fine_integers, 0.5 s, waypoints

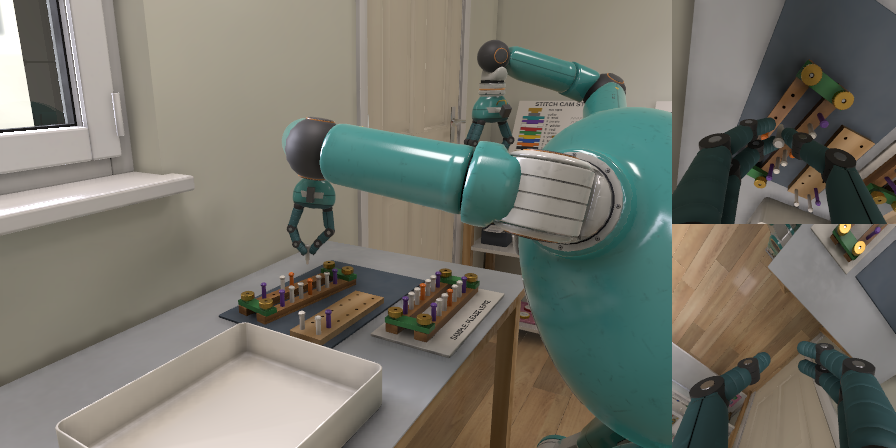R 349 -349 252, -1 -1 -100, 68 74 -1, 29, tips 0 -24 145, 12 23 147, -12 23 147. L 593 49 100, 3 13 -99, -92 -39 -8, 3, tips 0 6 145, 12 -17 146, -12 -11 147. Base. Camera -55 900 445, 54 -80 -27, -83 -56 -2
34869,-34876,25217,-11377,-29225,130,2930,0,-2354,14524,1151,2256,14659,-1151,2318,14693,59314,4875,9997,-25163,16569,641,261,0,562,14485,1151,-1709,14613,-1152,-1109,14661,0,0,0

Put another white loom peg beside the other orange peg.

34844,-34796,25234,-11374,-29224,116,2957,0,-2293,14521,1152,2287,14667,-1152,2327,14688,60042,4144,7834,-25073,16496,486,0,0,9,14247,1152,-1741,14623,-1151,-311,14382,-1,2,0
